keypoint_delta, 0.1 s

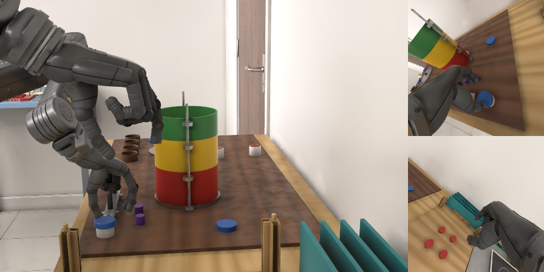R -91 155 615, 25 97 7, 93 -26 25, 28, tips 15 17 124, 15 77 126, 7 44 74, -10 40 66, -22 39 59. L -193 393 1005, 0 100 2, -82 1 -57, 51, tips 15 -14 124, 24 -80 126, 6 -80 126, -10 -40 65, -22 -39 59. Base. Camera 456, 0 24 97, 100 2 0

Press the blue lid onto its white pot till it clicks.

R500500501497502498505499500t500500500m500500500r500500500l500500500 L512501511495499495502500500t500500500i500500500m500500500r500500501l500500500 B500500500
